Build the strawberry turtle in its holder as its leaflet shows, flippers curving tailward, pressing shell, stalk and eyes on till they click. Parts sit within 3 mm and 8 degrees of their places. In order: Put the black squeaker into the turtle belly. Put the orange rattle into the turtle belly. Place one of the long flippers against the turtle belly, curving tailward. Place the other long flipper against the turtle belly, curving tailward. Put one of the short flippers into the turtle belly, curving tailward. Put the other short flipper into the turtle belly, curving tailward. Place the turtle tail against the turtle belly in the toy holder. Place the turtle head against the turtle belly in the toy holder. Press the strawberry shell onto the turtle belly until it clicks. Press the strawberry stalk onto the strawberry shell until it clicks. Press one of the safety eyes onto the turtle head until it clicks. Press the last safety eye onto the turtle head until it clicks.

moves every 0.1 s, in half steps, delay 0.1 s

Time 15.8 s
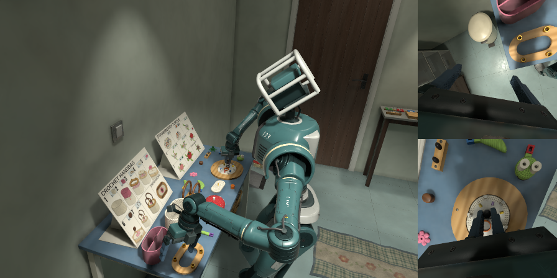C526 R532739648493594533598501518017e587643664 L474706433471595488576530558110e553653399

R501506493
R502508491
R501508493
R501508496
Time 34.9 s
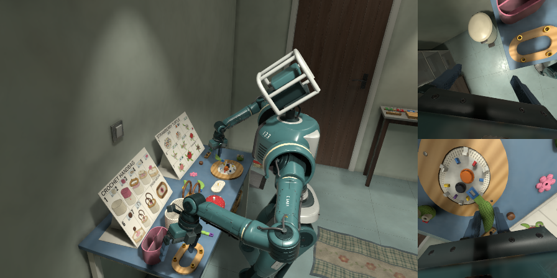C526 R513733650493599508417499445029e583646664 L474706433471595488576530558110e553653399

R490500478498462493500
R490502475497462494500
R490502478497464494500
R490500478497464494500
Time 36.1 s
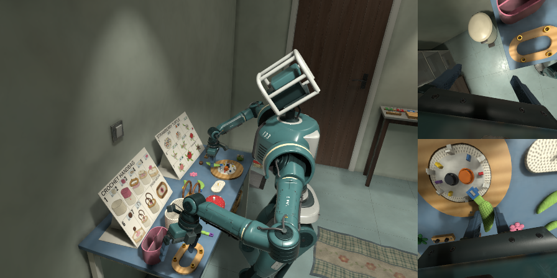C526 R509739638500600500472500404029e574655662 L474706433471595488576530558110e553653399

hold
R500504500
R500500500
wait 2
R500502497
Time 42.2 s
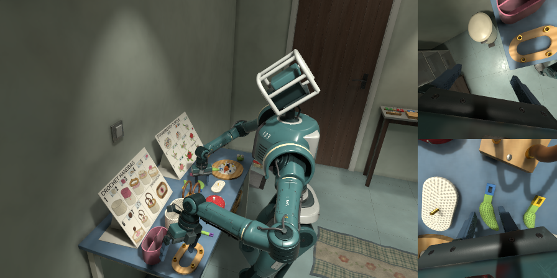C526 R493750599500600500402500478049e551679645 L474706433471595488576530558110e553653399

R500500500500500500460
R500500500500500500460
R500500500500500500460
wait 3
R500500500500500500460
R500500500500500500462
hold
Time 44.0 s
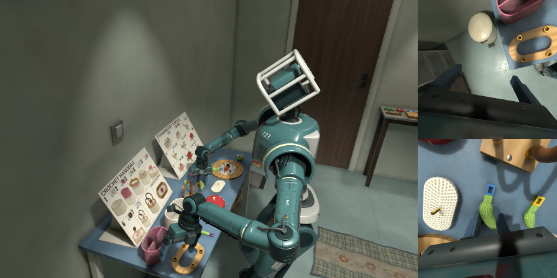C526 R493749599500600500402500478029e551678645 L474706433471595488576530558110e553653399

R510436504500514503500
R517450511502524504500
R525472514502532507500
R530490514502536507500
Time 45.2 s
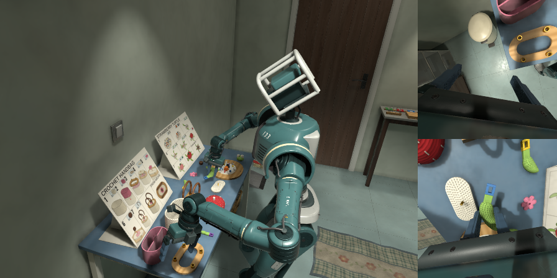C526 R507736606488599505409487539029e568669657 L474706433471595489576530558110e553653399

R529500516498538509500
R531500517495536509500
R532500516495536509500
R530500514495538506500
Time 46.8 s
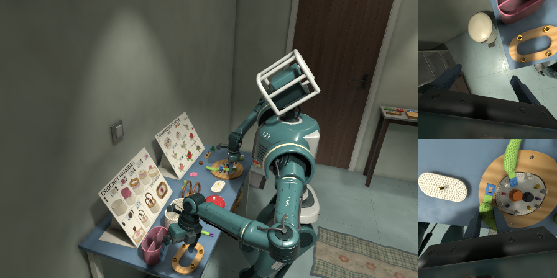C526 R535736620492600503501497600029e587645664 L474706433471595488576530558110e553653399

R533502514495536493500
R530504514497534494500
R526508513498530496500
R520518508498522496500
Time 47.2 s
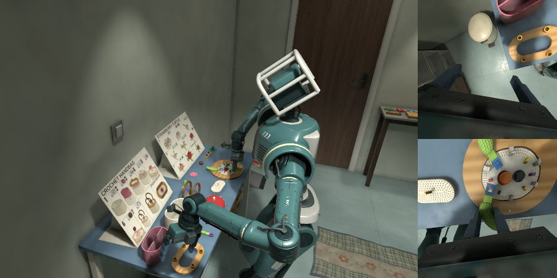C526 R542737623497600501528500596029e589639664 L474706433471595488576530558110e553653399

R514528505497516497500
R507528504499508499500
R503522503
R500512500
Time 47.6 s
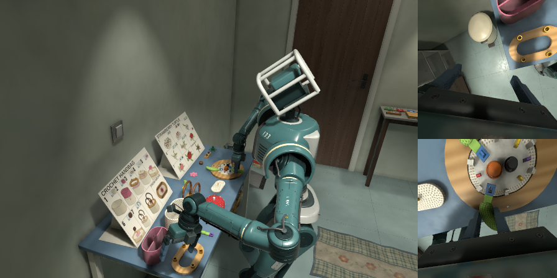C526 R545742624500600500540501592029e588640664 L474706433471595488576530558110e553653399

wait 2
R500500500
hold
R501504501500502497500
R501508501498504496500
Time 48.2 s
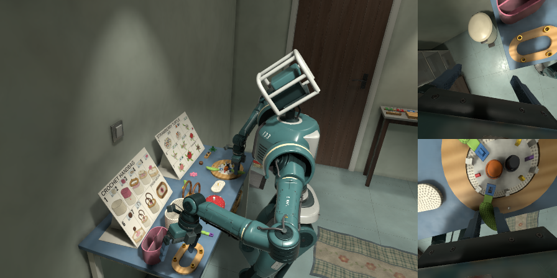C526 R545743624500600500540500592029e588641664 L474706433471595488576530558110e553653399

R501508501
R501506501
R500508500
R500510500
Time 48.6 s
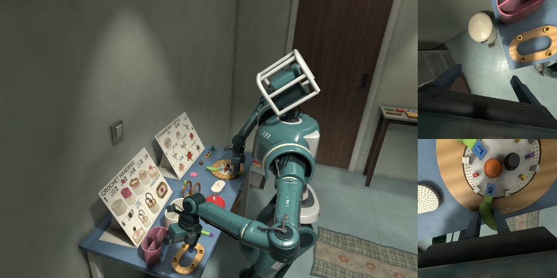C526 R545745624502600499541500591029e588642664 L474706433471595488576530558110e553653399

R500510500
R500508500
R500508500
R500508500
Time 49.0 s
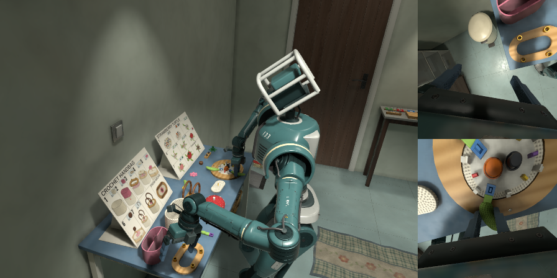C526 R545747624502600499541500591029e588644664 L474706433471595488576530558110e553653399

hold
hold
R500502500500500500510
R500500500500500500508
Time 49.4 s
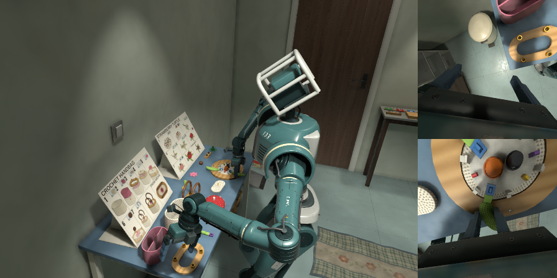C526 R545747624502600499541500591029e588645664 L474706433471595488576530558110e553653399

hold
R499498501
R499488501
R497472500
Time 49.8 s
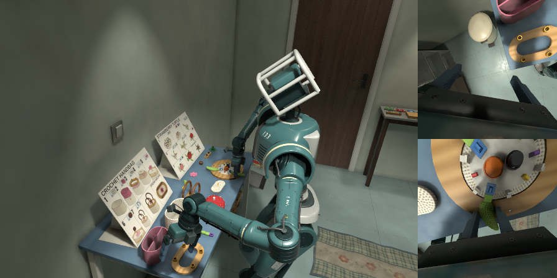C526 R545747624502600499541500591037e588645664 L474706433471595488576530558110e553653399

R490452496501500501500
R474440493502498504500
R443446486502498510500
R416462480503496514500
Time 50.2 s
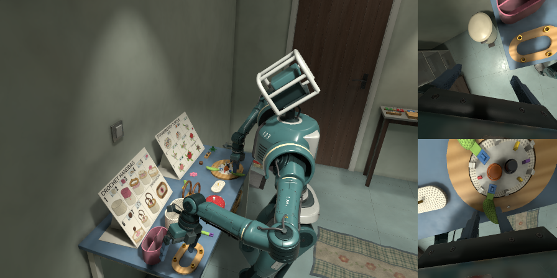C526 R542738624500600500541500591037e588639664 L474706433471595488576530558110e553653399

R400474476505496518500
R394480477505496518500
R396482475505496518500e453574487
R394484477507494520500
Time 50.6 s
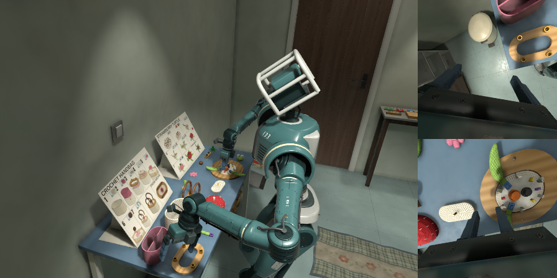C526 R523731619488599503538502592037e583652664 L474706433471595488576530558110e553653399

R397484476507494520500
R396484475507496520500
R394482474507496520500
R397484476508496518500
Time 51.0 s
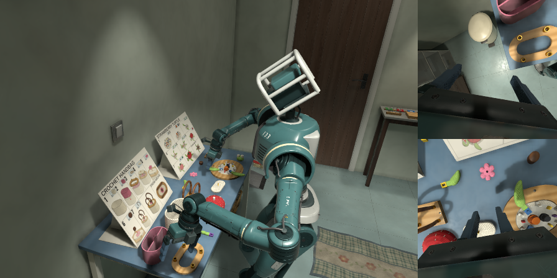C526 R500728614474596507534503594037e571666659 L474706433471595488576530558110e553653399

R397482476508496518500
R396482475507496520500
R397482476507496520500
R397484476508496518500
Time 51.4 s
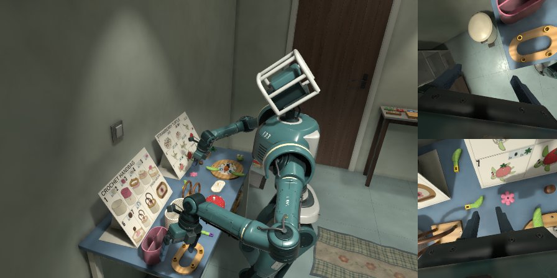C526 R477724608461592511531502595037e557675650 L474706433471595488576530558110e553653399

R396486478508496518500
R396490478508496518500e440506456
R399504483506496517500
R403520490505496515500
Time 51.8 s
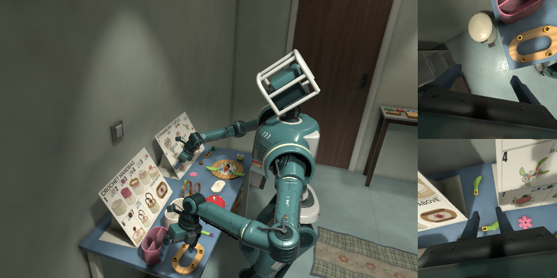C526 R455721603450585514528500596037e543679640 L474706433471595488576530558110e553653399

R424540501
R442552507502498504500
R459552512
R471544511
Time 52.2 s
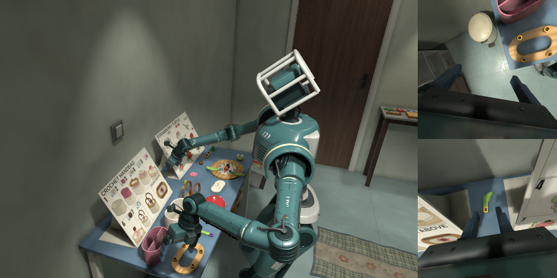C526 R437728603444582515527500596037e534681631 L474706433471595488576530558110e553653399

R482530508
R487520505
R493510502
R499504501
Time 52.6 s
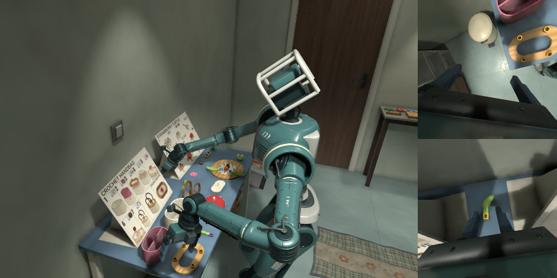C526 R433735604444581515526500597037e532682626 L474706433471595488576530558110e553653399

hold
hold
R497504500501500501516
R493510502501502501500
R487520502
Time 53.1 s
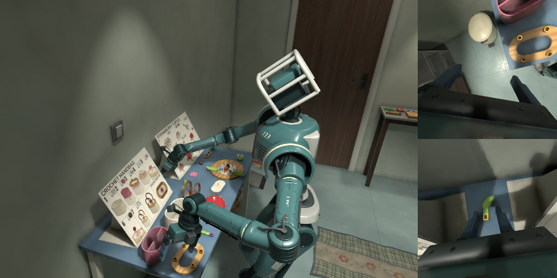C526 R432735604444581515526500597037e532682626 L474706433471595488576530558110e553653399

R482526502500502500500
R479534505500504500500
R476536505
R478534507
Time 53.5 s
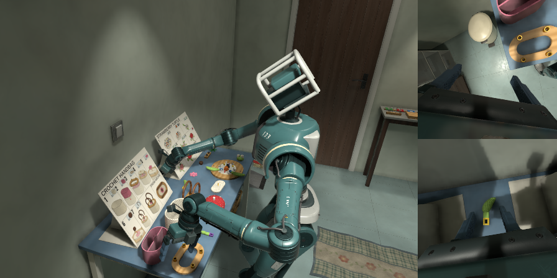C526 R428741605444581517528500596053e529683621 L474706433471595488576530558110e553653399

R480528507
R485524505
R486518503
R492512503e488490489
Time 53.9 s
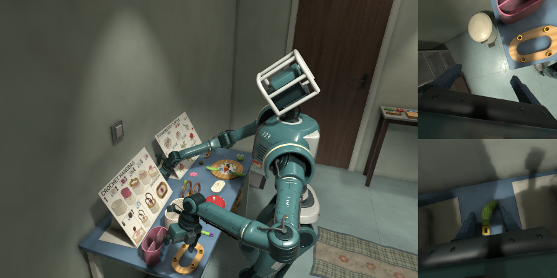C526 R424747606444581517529500596053e526683615 L474706433471595488576530558110e553653399

R494508503e491488498
Re496494499
hold
hold
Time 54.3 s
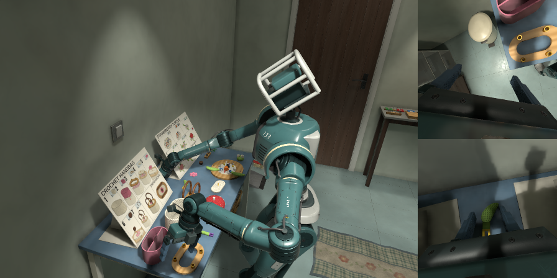C526 R423749606443581517528500596053e524681613 L474706433471595489576530558110e553653399

hold
R500504503500500500460
R501502501500500500460
R502502504501502499460
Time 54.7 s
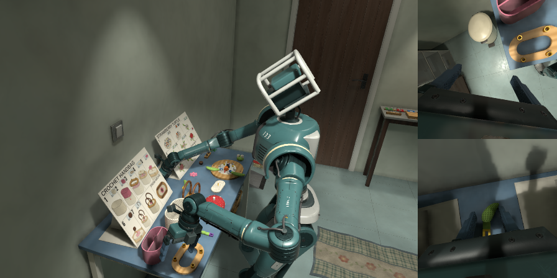C526 R422749606443581516528501596045e524681614 L474706433471595489576530558110e553653399

R500502503500502500460
R500502500
R501500501
R506490500
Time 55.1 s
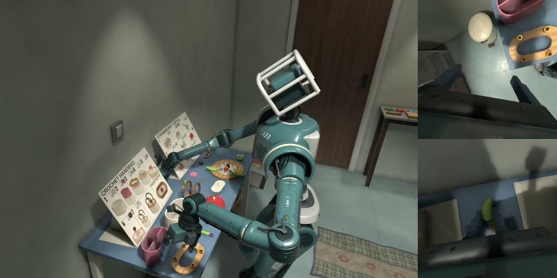C526 R423749606443581517529500596024e524681614 L474706433471595488576530558110e553653399

R513474495
R525454490
R539436487
R550420484
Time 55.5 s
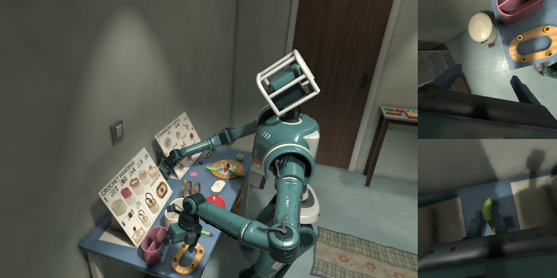C526 R427742605443581517529500596023e527681619 L474706433471595489576530558110e553653399

R556412480
R559410480
R560416482
R565442491500508497500
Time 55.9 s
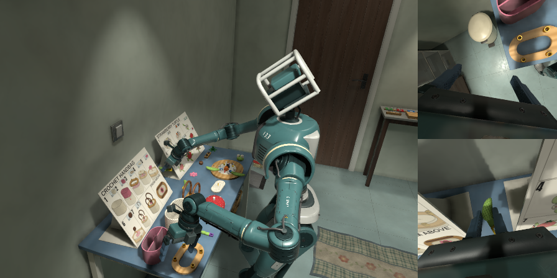C526 R439723602443580517529500596023e534678632 L474706433471595489576530558110e553653399

R575474501500516497500
R584514512500522497500
R591542518500528497500
R594556521499530499500
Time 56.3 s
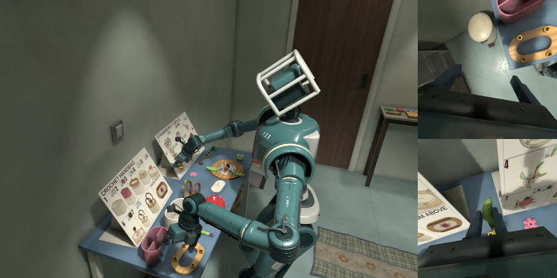C526 R456720603447581524541500591023e541678639 L474706433471595489576530558110e553653399

R594558521499530499500
R596558522500530500500
R593556523501530501500e546512515
R584554520503526500500e526490519
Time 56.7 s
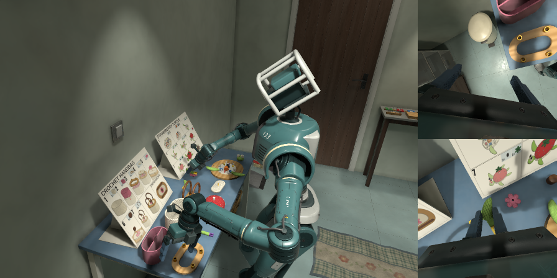C526 R477732608453581535560500580023e552683643 L474706433471595489576530558110e553653399

R570550518501522501500e502470521
R553546513501518501500e488468516
R534540510500512500500e483478506
R517532505e485486502
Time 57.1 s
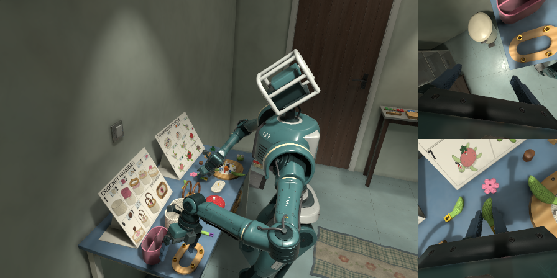C526 R490743611458580542571500570023e555678647 L474706433471595488576530558110e553653399

R506522503500502500500e487492499
R501512501
hold
hold
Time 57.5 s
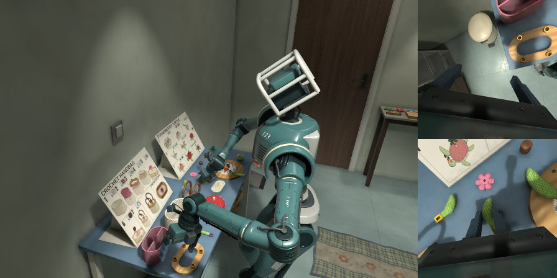C526 R492747611459580543573500569023e552676648 L474706433471595488576530558110e553653399

hold
R499502499
R498504496499500499500
R498506496
R500508500
R500510500
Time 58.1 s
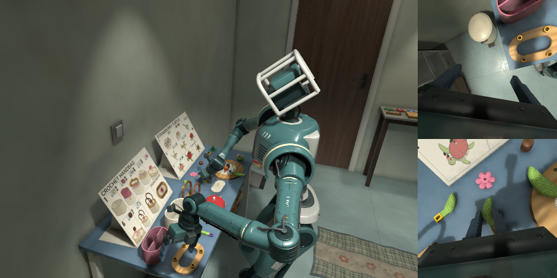C526 R492748611460581543573500569023e552677647 L474706433471595488576530558110e553653399

R500508500e494498497
R500508500e493496499
R500500500e501500501
hold
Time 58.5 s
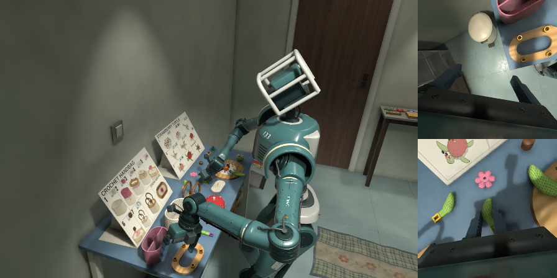C526 R492749611459581543573500569023e551677647 L474706433471595488576530558110e553653399

hold
hold
hold
hold
R500500500500500500521
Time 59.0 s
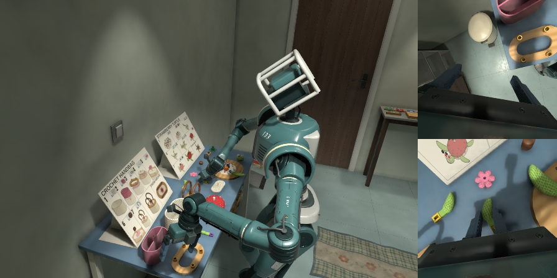C526 R492749611460581543573500569023e552677647 L474706433471595488576530558110e553653399

hold
hold
hold
hold
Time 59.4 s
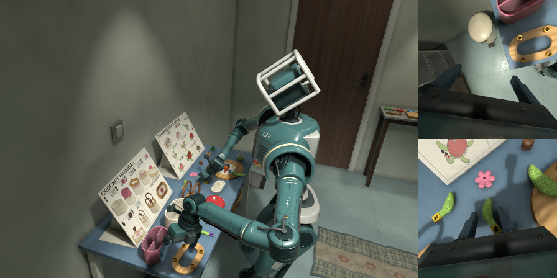C526 R492749611460581543573500569044e552677647 L474706433471595488576530558110e553653399

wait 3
R500492500
R500478500
R500460500501496499500
R500446500504492496500
R500448500507486490500
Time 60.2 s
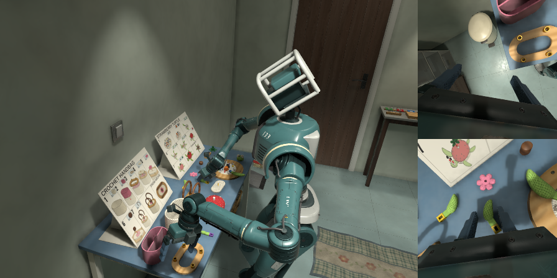C526 R492744611459581542572500570044e552675648 L474706433471595488576530558110e553653399

R499466501509478484500
R499484501512472481500
R500496500512468481500
R500500500512468481500
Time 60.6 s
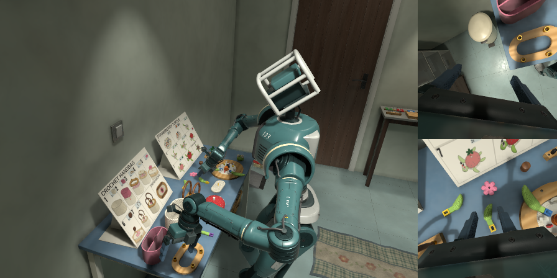C526 R492736611461582542560488579044e551671650 L474706433471595488576530558110e553653399

R500500500512470481500
R499500501511470483500
R500500500509470481500e492482503
R499500501511470483500
